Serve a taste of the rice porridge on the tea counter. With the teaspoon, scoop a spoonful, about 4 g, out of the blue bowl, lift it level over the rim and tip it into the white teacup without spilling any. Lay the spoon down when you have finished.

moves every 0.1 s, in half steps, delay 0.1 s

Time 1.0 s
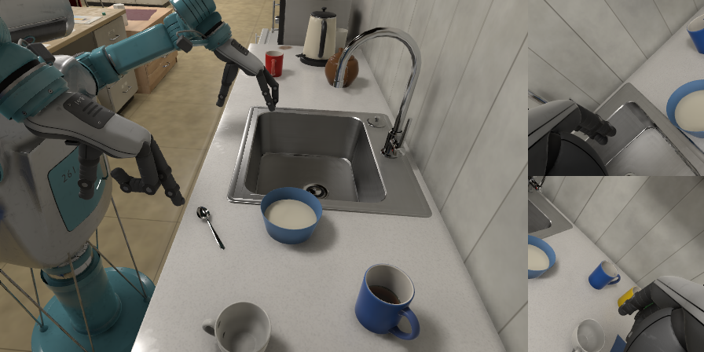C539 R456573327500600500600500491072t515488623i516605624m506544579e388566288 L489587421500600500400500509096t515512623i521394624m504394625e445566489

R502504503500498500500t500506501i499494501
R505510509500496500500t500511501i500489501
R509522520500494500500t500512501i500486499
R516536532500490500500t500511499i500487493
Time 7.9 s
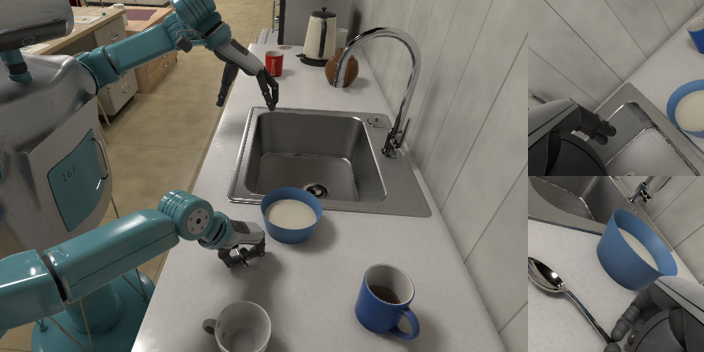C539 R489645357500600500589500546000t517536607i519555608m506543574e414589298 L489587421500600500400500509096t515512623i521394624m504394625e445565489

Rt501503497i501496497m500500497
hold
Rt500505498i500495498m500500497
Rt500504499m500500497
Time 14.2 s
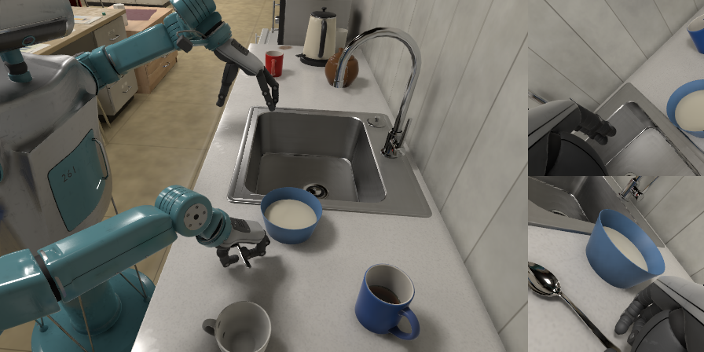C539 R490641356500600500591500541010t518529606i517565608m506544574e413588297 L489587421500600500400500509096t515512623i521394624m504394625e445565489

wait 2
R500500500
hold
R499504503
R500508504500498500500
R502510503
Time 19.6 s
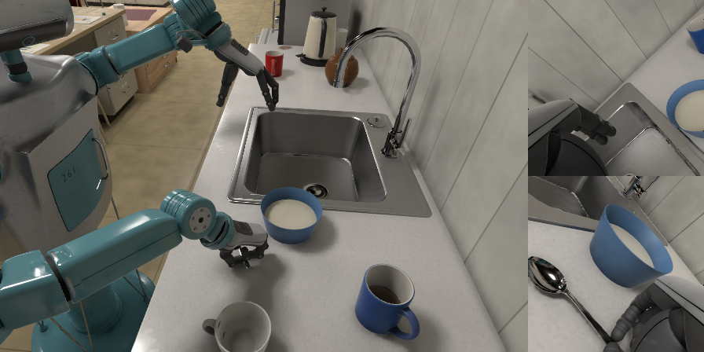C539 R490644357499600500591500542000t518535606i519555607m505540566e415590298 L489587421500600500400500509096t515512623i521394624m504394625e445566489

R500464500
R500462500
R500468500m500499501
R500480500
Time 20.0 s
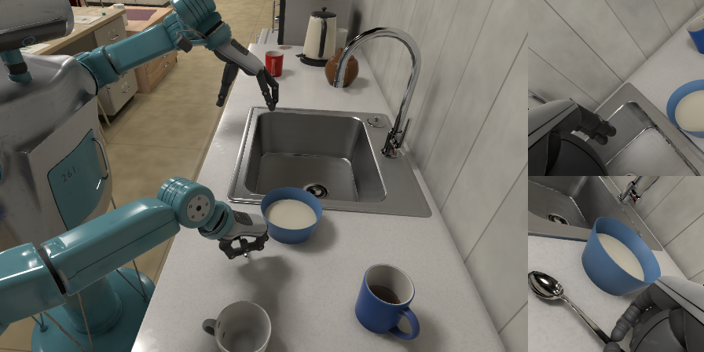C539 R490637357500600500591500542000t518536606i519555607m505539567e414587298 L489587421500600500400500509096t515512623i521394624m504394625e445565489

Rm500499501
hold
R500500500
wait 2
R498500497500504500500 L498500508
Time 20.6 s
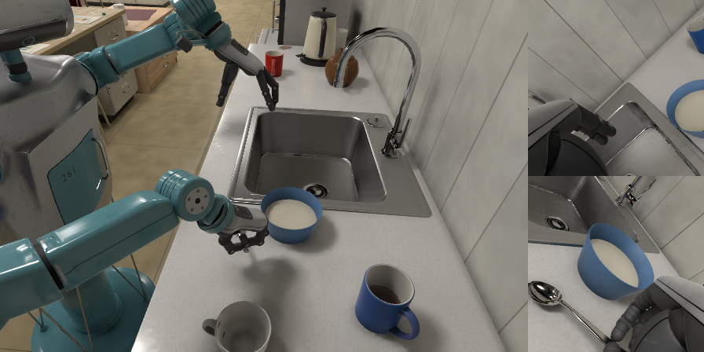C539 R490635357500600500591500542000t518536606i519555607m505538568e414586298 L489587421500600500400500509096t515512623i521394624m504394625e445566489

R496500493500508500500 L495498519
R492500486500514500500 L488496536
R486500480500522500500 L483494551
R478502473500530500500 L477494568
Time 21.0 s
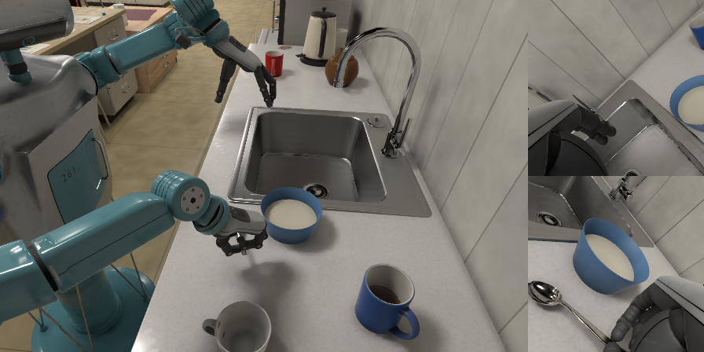C539 R489635355500600500594500534000t518536606i519555607m505538568e413586297 L487586427500600500400500509096t515512623i521394624m504394625e444566493

R473502469500538500500 L473494582
R464504470500544500500 L471492590
R458504471500550500500 L472492592e463508576
R453506474500554500500e485494490 L469492591e458506577
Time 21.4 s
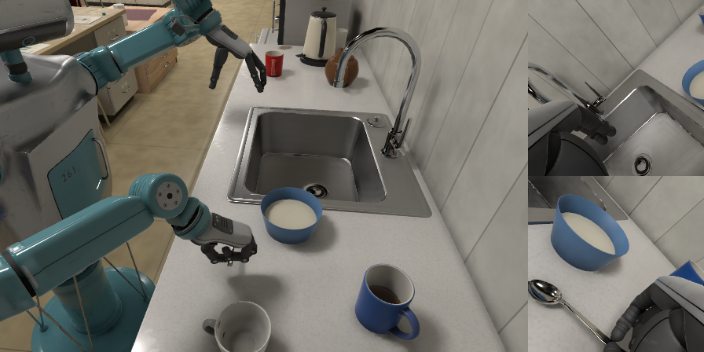C539 R483636349500600500600500506000t518536606i519555607m505538568e408586294 L481585444500600500400501509096t515512623i521394624m504394625e440568508

R451506482500556500500 L469490591
R449508492500558500500 L471490590
R449510499500558500500 L473492586
R453510506499556503500 L476494576
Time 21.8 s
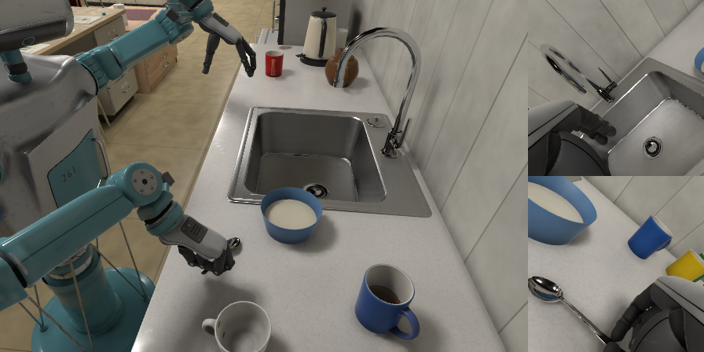C539 R472637345501600500594499466000t518536606i519555607m505538568e406585292 L475583463500600500400500509096t515512623i521394624m504394625e430571523

R455510514499556503500 L480494562
R458512524501556502500 L487496542
R463512528500556500500e553486548 L493498525
R469512534500556500500e556472558 L497500511
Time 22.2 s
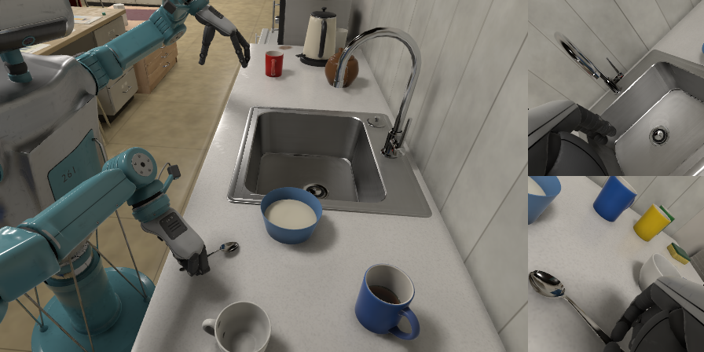C539 R463639349501600501573500431000t518536606i519555607m505538568e413585298 L471582475500600500400500509096t515512623i521394624m504394625e422574532

R473510538501558502500e556462570
R480510541501558502500e552464572
R487508542500556500500e547466575
R493510545500556500500e542468578
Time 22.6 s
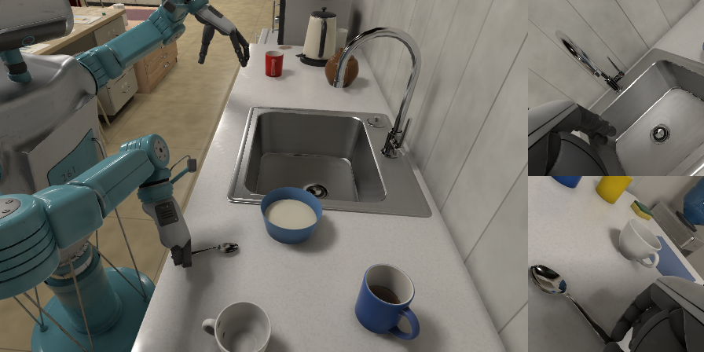C539 R458641356501600500539500408000t518536606i519555607m505538568e425578311 L471582476500600500400500509096t515512623i521394624m504394625e421574533

R501508546501556502500e535466581
R505506545501558502500e528470578
R511506544500556500500e524474578
R517506543500556500500e518476577
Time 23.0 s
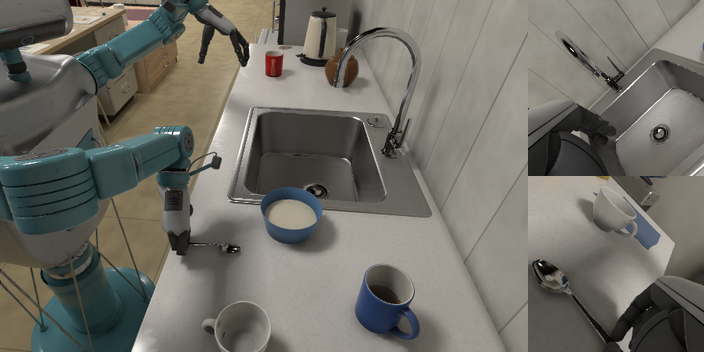C539 R458643366500600500498500400000t518536606i519555607m505538568e432572328 L471582476500600500400500509096t515512623i521394624m504394625e421574533

R523502540500556500500e515482574
R526500538502556499500e512496562 L498498501
R529500534502556499500e513516548
R533502530500554500500t500502499
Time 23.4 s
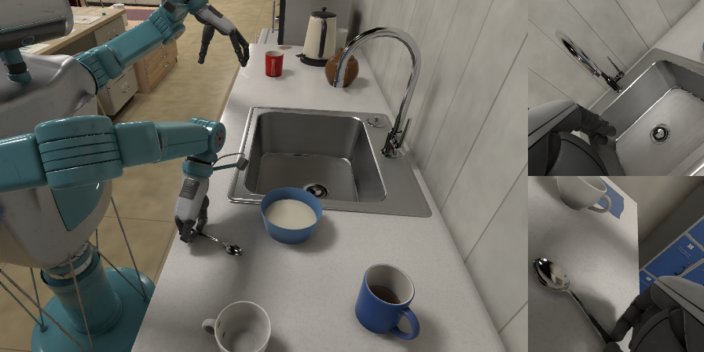C539 R463643374501600500458500409000t518536607i519555607m505538568e436568343 L471581476500600500400500509096t515512623i521394624m504394625e421574533

R534502527500552500500
R532500523502546499500
R528500516502540499500
R523500512500532500500
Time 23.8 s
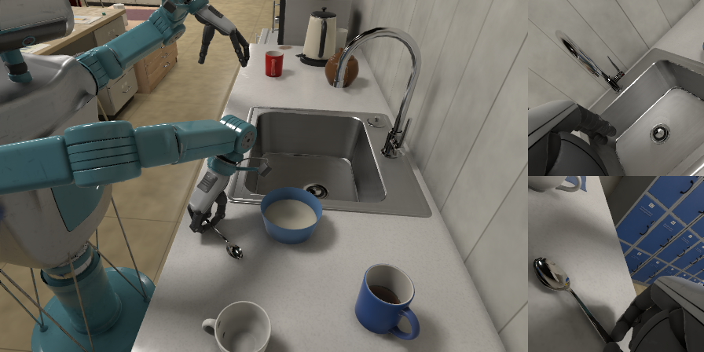C539 R470643380501600500429500430000t518536607i519554607m505538568e438575352 L471582476500600500400500509096t515512623i521394624m504394625e421574533

R518500511500524500500
R511500507500516500500
R506500503500510500500
hold
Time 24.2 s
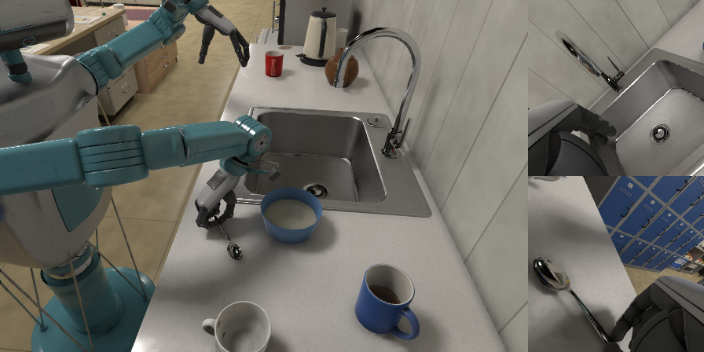C539 R473643382500600499418500442000t518536607i519554607m505538568e439579356 L471582476500600500400500509096t515512623i521394624m504394625e421574533

hold
hold
R500502500
R500506500
R500510500
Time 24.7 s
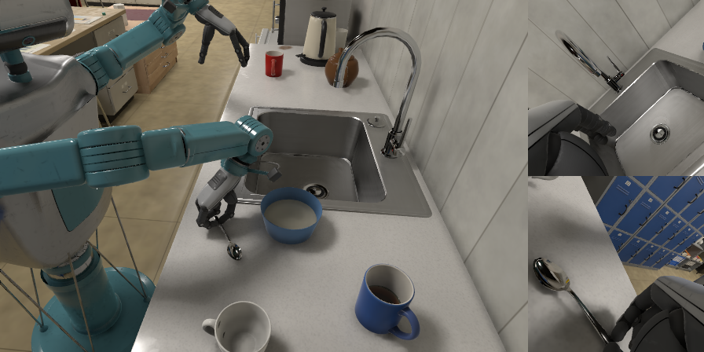C539 R473643382500600499418500443000t518536607i519554607m505538568e439579357 L471582476500600500400500509096t515512623i521394624m504394625e421574533

R502510499
R502510499502498499500
R500510500
R500500500500500500500
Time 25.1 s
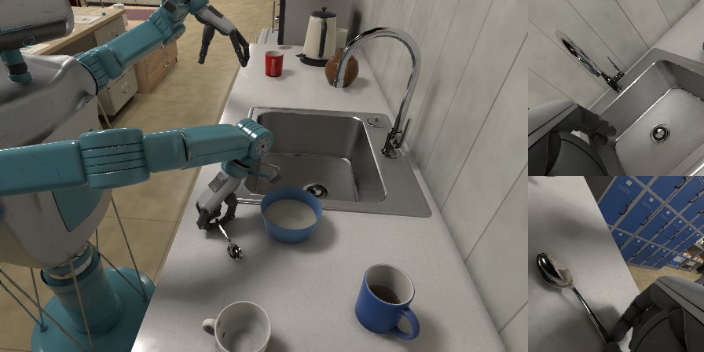C539 R473645382500600500418500443000t518535606i519555607m505538568e440580357 L471582476500600500400500509096t515512623i521394624m504394625e421574533

Rt500502500
hold
hold
hold
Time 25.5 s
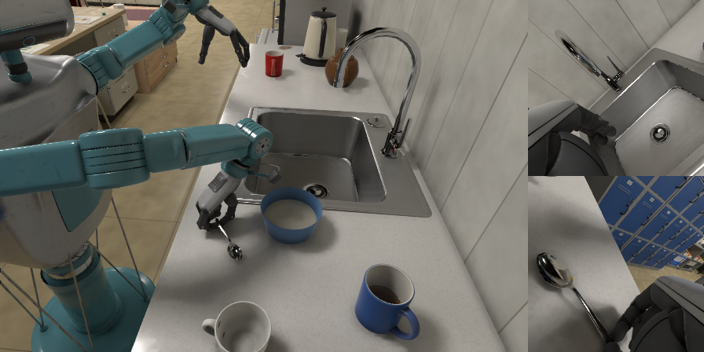C539 R473645382500600500418500443000t518535607i519554607m505538568e440580357 L471582476500600500400500509096t515512623i521394624m504394625e421574533

hold
Rt500501499i500499499
Rt500501500i500499500
Rt500499500i500501500
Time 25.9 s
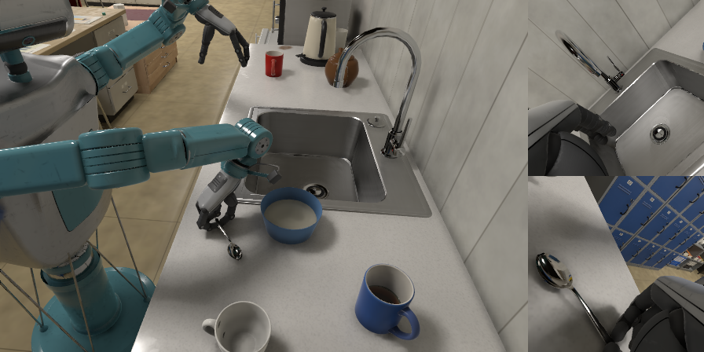C539 R473645382501600500418500443000t518535607i519554607m505538568e440580357 L471582476500600500400500509096t515512623i521394624m504394625e421574533

Rt500498500i500502500
Rt500497501i500503500
R500500500t500496501i499503500
Rt500493500i499508500m500501502
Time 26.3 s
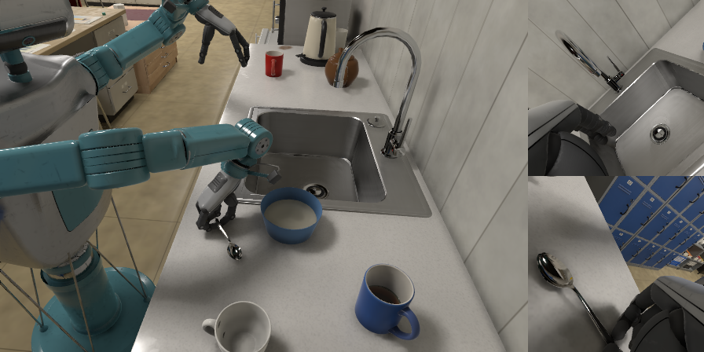C539 R473645382500600500418500443000t518534606i519557607m505538568e440580357 L471582476500600500400500509096t515512623i521394624m504394625e421574533

Rt500491501m501503504
Rt499493500i499506501
Rt499499500m501504503
Rm500503503
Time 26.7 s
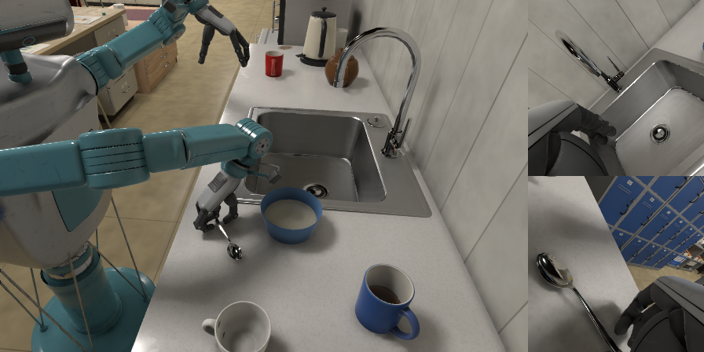C539 R473645382501600500418500443012t518526607i518564607m506540572e440580357 L471582476500600500400500509096t515512623i521394624m504394625e421574533

hold
Rt500501499
Rm500501501
R500498500t500502500
R500488500t500501500
R500476500500498500500
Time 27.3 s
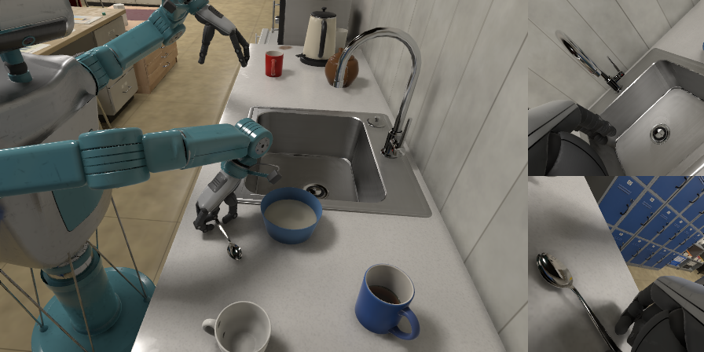C539 R473645382500600500418500443011t517528606i518565608m506543574e440580357 L471582476500600500400500509096t515512623i521394624m504394625e421574533

R500466500500490500500
R500466500500476500500
R500478500500454500500
R500492500500438500500
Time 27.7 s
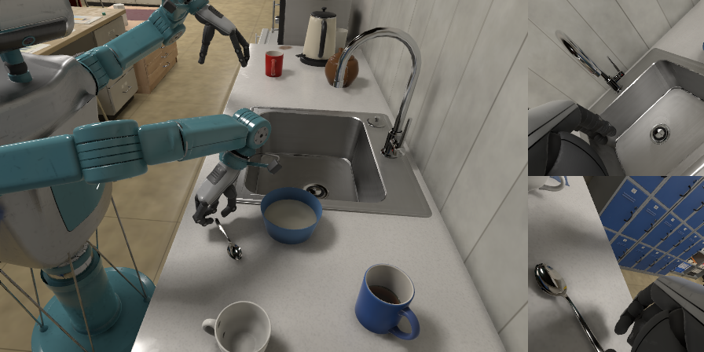C539 R473639382501600500423500436011t517529606i517565608m506543575e439576356 L471582476500600500400500509096t515512623i521394624m504394625e421574533

R502498499500432500500
R502498499500430500500
R501498502500428500500
R501498502500428500500
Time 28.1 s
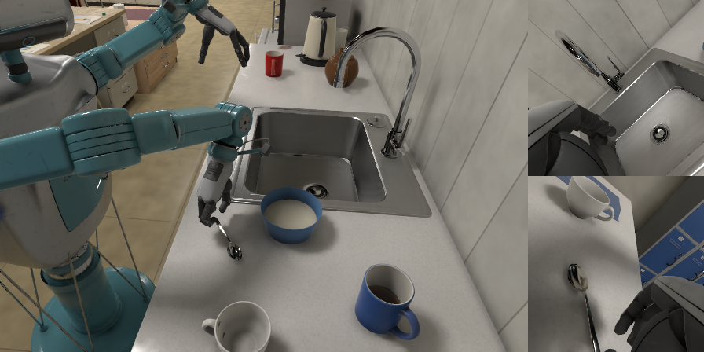C539 R473637382501600500461500408011t517529606i517565608m506543575e438571354 L471582476500600500400500509096t515512623i521394624m504394625e421574533

R502498499500430500500e487470473
R502500499500430500500
R500500500500430500500
R500500500500430500500
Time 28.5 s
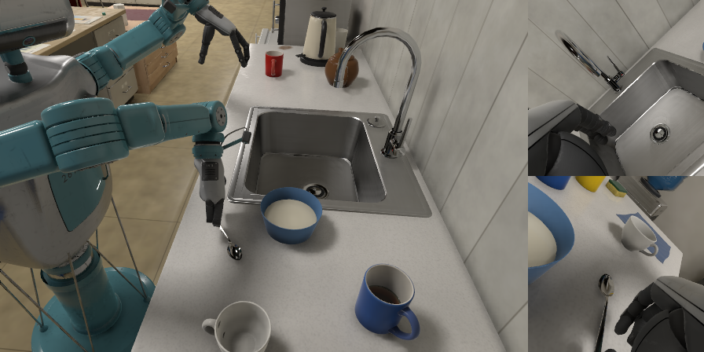C539 R474637382500600500512500401011t517529606i517565608m506543575e435565349 L471582476500600500400500509096t515512623i521394624m504394625e421574533

R502500499500430500500
R502502499502430499500
R502504499500430500500e482486453
R502504499500430500500
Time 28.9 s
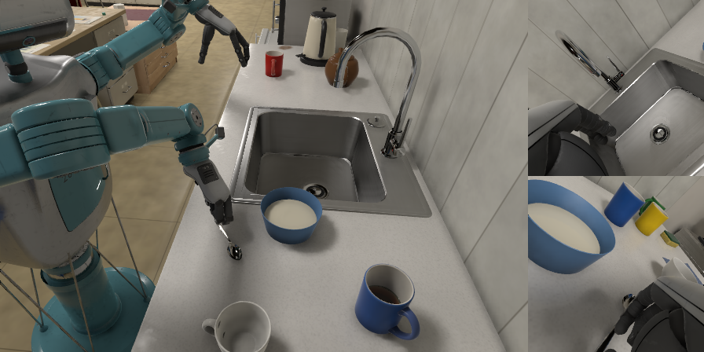C539 R474637382500600501560500420011t517529606i517565608m506543575e432562340 L471582476500600500400500509096t515512623i521394624m504394625e421574533

R500502500500430500500
R500506500500430500500
R502506499500430500500
R502504499500430500500
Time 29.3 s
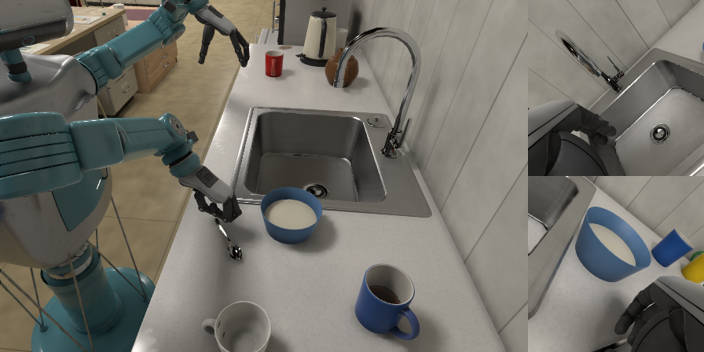C539 R474638382500600500592500460011t517529606i517565608m506543575e428561328 L471582476500600500400500509096t515512623i521394624m504394625e421574533

R502504499500430500500e472508442
R502506499500430500500
R502504499500436500500
R500504500502444499500
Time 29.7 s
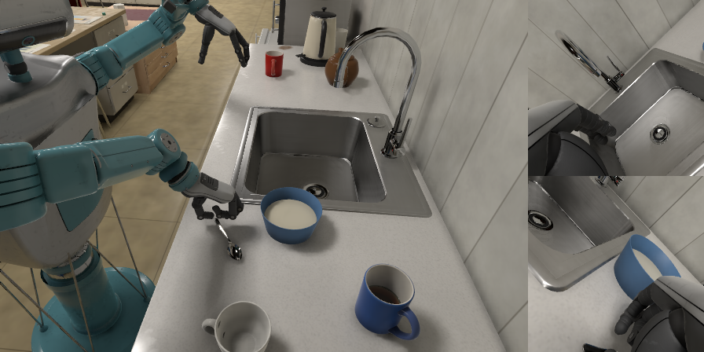C539 R474639382500600500599500510011t517529606i517565608m506543575e423563316 L471582476500600500400500509096t515512623i521394624m504394625e421574533

R500502500502460499500
R502502499500476500500
hold
hold
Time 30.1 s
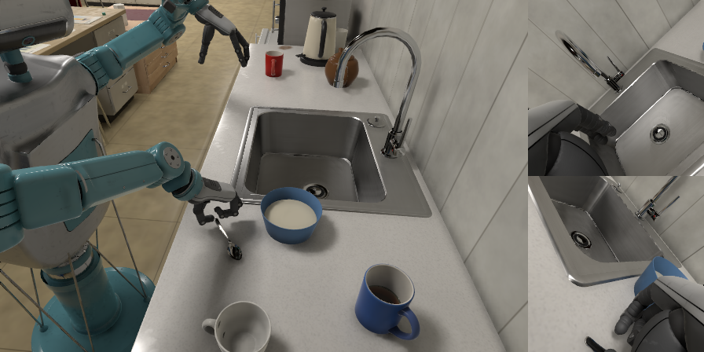C539 R475640382500600500592500540011t517529606i517565608m506543575e420565311 L471582476500600500400500509096t515512623i521394624m504394625e421574533

R500500500500500500500
R498504501
R498508501
R497510499
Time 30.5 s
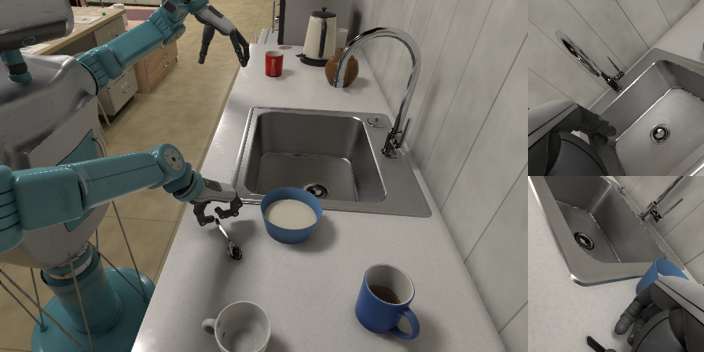C539 R474640382500600500591500541011t517529606i517565608m506543575e420566311 L471582476500600500400500509096t515512623i521394624m504394625e421574533

R498510501500498500500
R497510502
R498512501
R500512500
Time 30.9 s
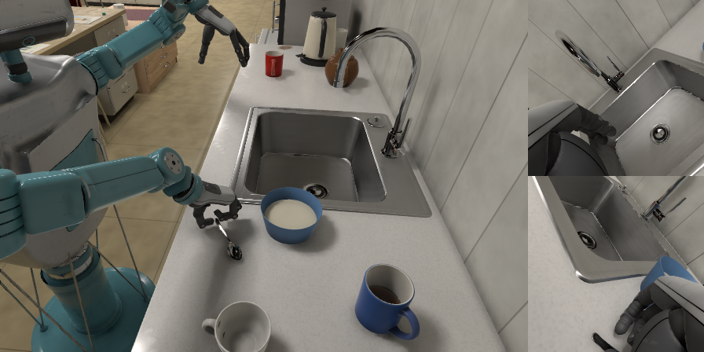C539 R474643382500600500591500542011t517529606i517565608m506543575e420567311 L471582476500600500400500509096t515512623i521394624m504394625e421574533

R500512500e503498505
R500510500e503498505
R500510500
R500510500
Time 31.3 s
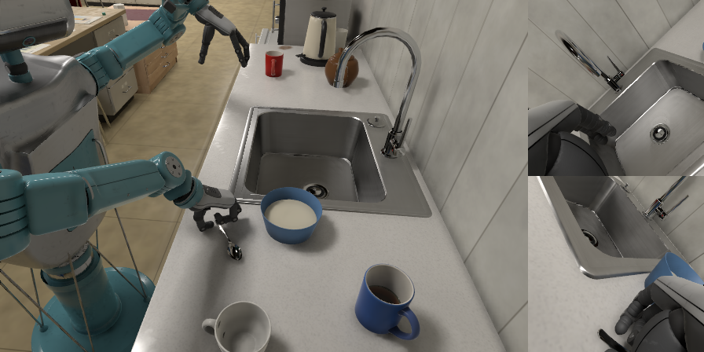C539 R474645382500600500591500542011t517529606i518565608m506543575e421567311 L471582476500600500400500509096t515512623i521394624m504394625e421574533

R500500500
hold
hold
hold
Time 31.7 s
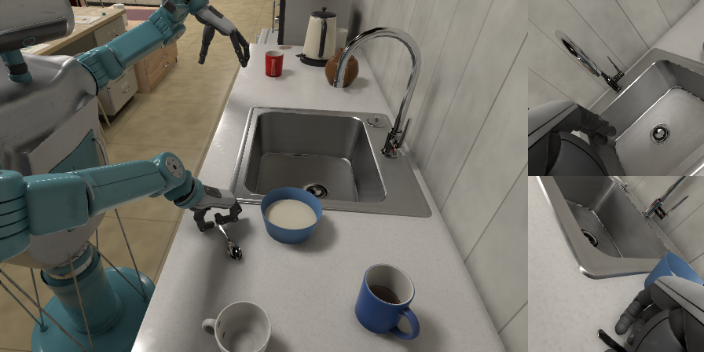C539 R474645382500600500591499542011t517529606i518565608m506543575e421568311 L471582476500600500400500509096t515512623i521394624m504394625e421574533

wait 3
Rt500505500i500495500
hold
hold
Ri500495500
Rt500501500
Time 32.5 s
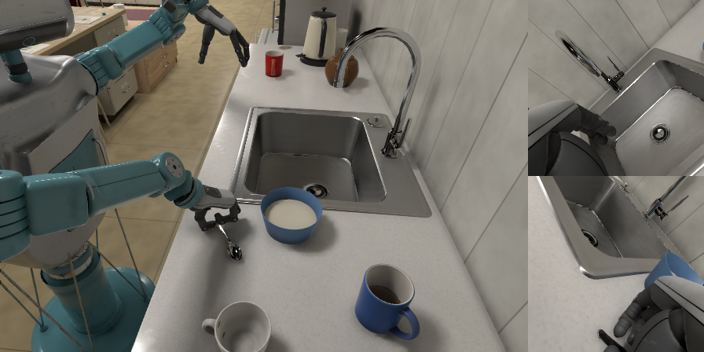C539 R474645382500600500591499542004t517533606i518561608m506543575e421568311 L471582476500600500400500509096t515512623i521394624m504394625e421574533

Rt500502500i500495500
Rt500503500i500495500
Rt500503500
Rt500503500i500495500
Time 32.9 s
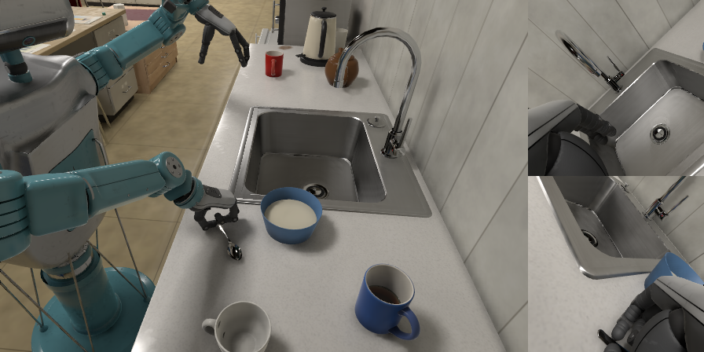C539 R474645382500600500591499542000t517535606i519556608m506543575e421568311 L471582476500600500400500509096t515512623i521394624m504394625e421574533

Rt500500499i500499499m500500499
Rt501502498i501497498m500500497
Rt501504497i501496497
Rm500500497
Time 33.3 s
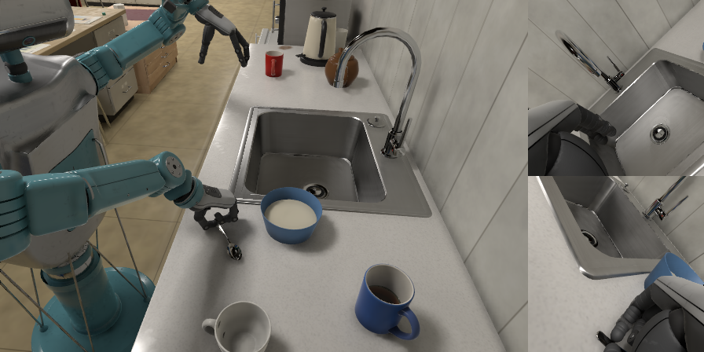C539 R474645382500600500591499542000t517535606i519555608m506544573e421568311 L471582476500600500400500509096t515512623i521394624m504394625e421574533

Rt501505498i501495498m500500497
Rm500500497
Rm500500497
Rt500506497m499498499
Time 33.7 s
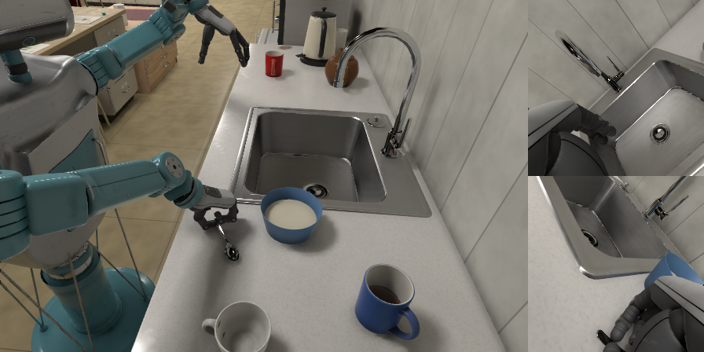C539 R474645382500600500591499542000t518535606i519554608m506544570e421568311 L471582476500600500400500509096t515512623i521394624m504394625e421574533

hold
Rm499498499
Rm500498499
Rm500498499
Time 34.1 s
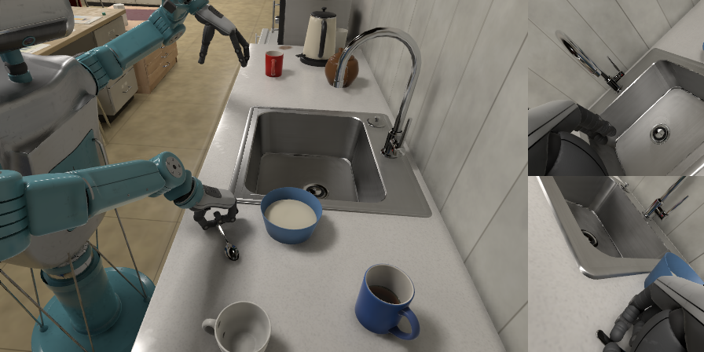C539 R474645382500600500591500542000t518535606i519554608m505542568e421567311 L471582476500600500400500509096t515512623i521394624m504394625e421574533

Rm500498499
Rm500498500
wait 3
R500496500
R500490500
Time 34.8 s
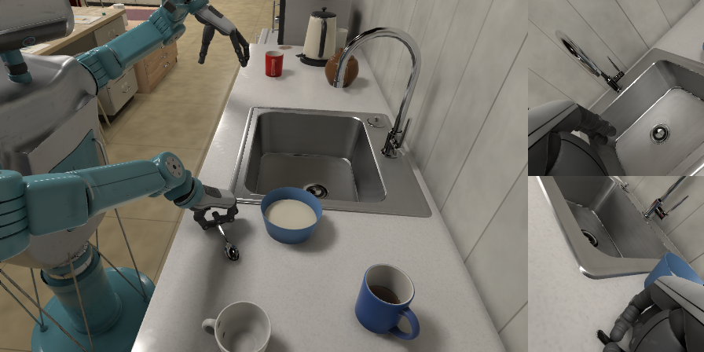C539 R474645382500600500591500542000t518535606i519554608m506539568e421567311 L471582476500600500400500509096t515512623i521394624m504394625e421574533

R500480500
R500472500
R500464500
R500462500m500499501
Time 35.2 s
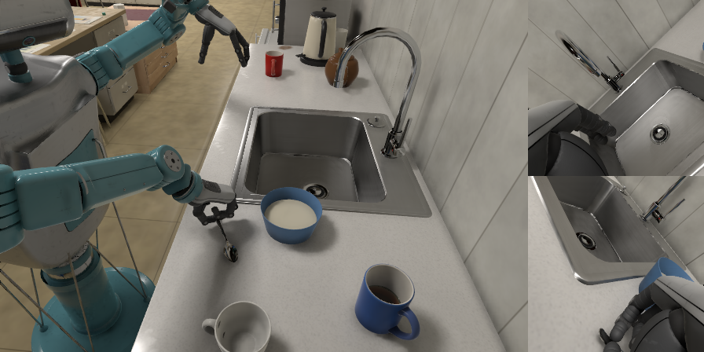C539 R474640382500600500591500542000t518536606i519554608m506539568e420565311 L471582476500600500400500509096t515512623i521394624m504394625e421574533

R500468500
R500480500498500501500
R500490500
hold
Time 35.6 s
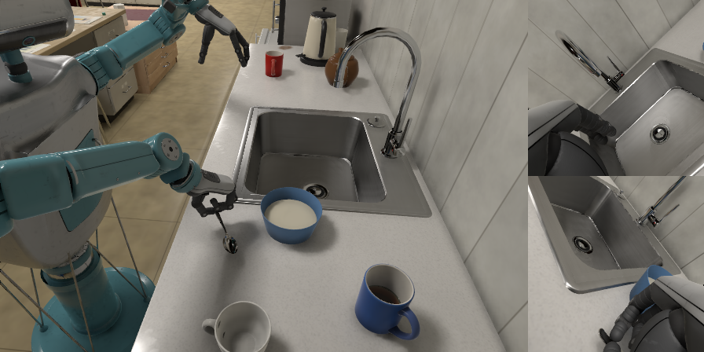C539 R474635382500600500591500542000t518536606i519554608m506538569e418562311 L471582476500600500400500509096t515512623i521394624m504394625e421574533

Rt500504498
hold
hold
R503492501503500501500
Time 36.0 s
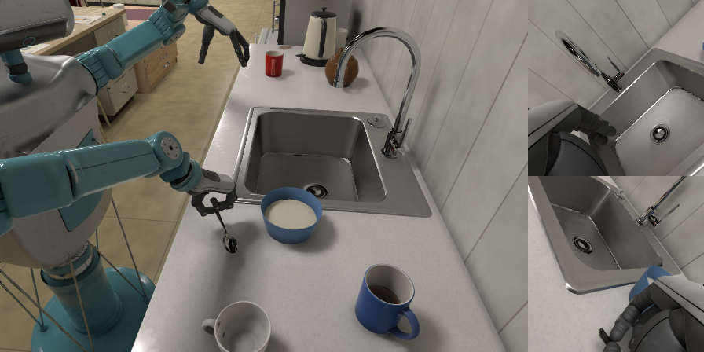C539 R474634382500600500591500542000t518536606i519554608m506538569e418562311 L471582476500600500400500509096t515512623i521394624m504394625e421574533

R505482504
R510464506506502499500
R516450512511504499500
R530438520516508500500e497486506
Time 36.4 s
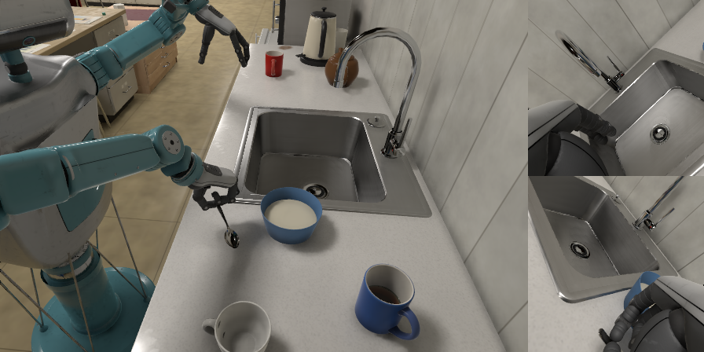C539 R475629383500600503591499541000t518536606i519554608m506538569e417561311 L471582476500600500400500509096t515512623i521394624m504394625e421574533

R542438529522510502500e506490515
R557444539525510500500e517494525
R566454543527510499500
R570462546528512500500 L500500500
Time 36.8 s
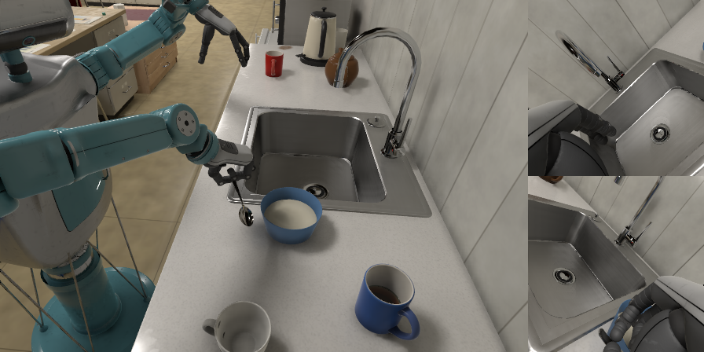C539 R485617390501598519594493534000t518536606i519554608m506538569e418559314 L471582476500600500400500509096t515512623i521394624m504394625e421574533

R571468547530512499500
R570478546530512499500
R568488542527510499500
R558504534524510498500
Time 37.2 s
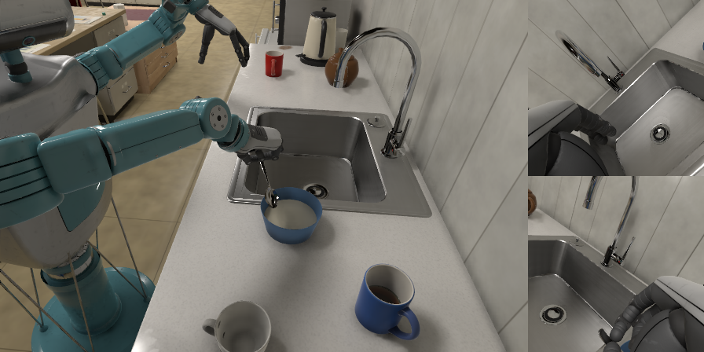C539 R500611401502592539596488524000t518536606i519554608m506538569e426563321 L471582476500600500400500509096t515512623i521394624m504394625e421574533

R545514527520508498500
R530516517513506499500
R518510511509504500500
R508504507
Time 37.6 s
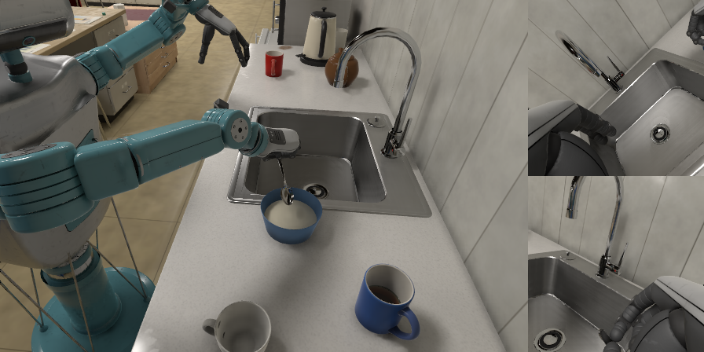C539 R509613406505587550597485517000t518536606i519554608m506538569e431569326 L471582476500600500400500509096t515512623i521394624m504394625e421574533

R503502501
hold
hold
R501508497
R502518495
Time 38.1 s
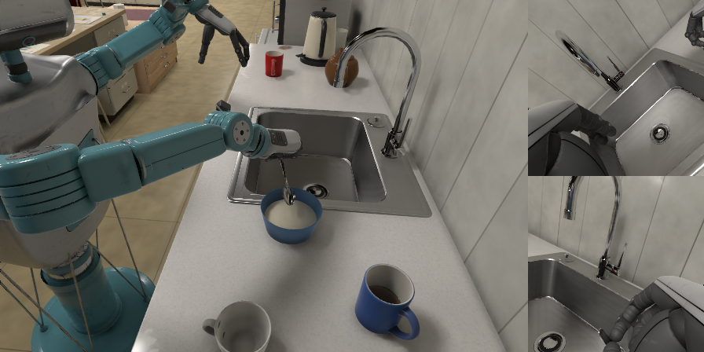C539 R509613407505586551597484517000t518536606i519554608m506538569e431570327 L471582476500600500400500509096t515512623i521394624m504394625e421574533

R503530489
R504536486501500502500
R503542485
R503540485e501514493
